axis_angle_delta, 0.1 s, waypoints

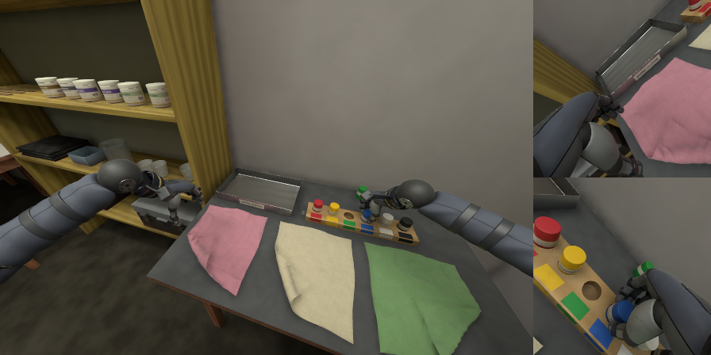R 604 -318 51, 2 -2 -100, 100 2 2, 31, tips 15 23 124, 22 68 126, 4 70 126, -13 62 122, -28 64 109. L 511 283 123, 1 0 -100, -93 38 -1, 79, tips 15 1 125, 21 -94 126, 4 -94 125, -12 -95 122, -28 -95 107. Base. Camera 138 7 533, 81 6 -58, 8 -100 0

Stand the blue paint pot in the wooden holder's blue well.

right position: 0.0 0.0 0.2; rotation: 0.17 -0.95 0.27 0.1; gripper: 3.8; thumb: 0.0 -0.3 0.0; index: 0.0 0.4 0.0; middle: 0.0 0.4 0.0; ring: 0.0 0.5 0.0; little: 0.0 0.5 0.0
left position: 0.1 -0.1 0.1; gripper: 7.9; thumb: 0.0 0.0 0.0; index: 0.0 0.0 0.0; middle: 0.0 0.0 0.0; ring: 0.0 0.0 0.0; little: 0.0 0.0 0.0
base: 0.0 0.0 0.1
